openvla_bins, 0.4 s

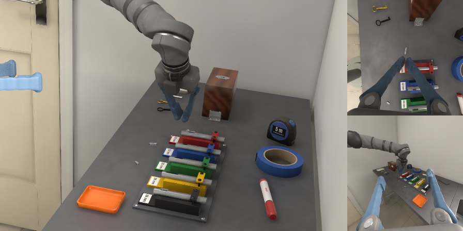R -283 -75 949, 82 -11 57, 57 25 -78, 124. L 22 -3 1305, 10 67 74, 91 24 -34, 4. Camera 620, 8 -90 -42

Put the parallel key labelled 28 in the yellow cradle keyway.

128 128 128 128 128 128 255 134 135 150 110 124 134 14
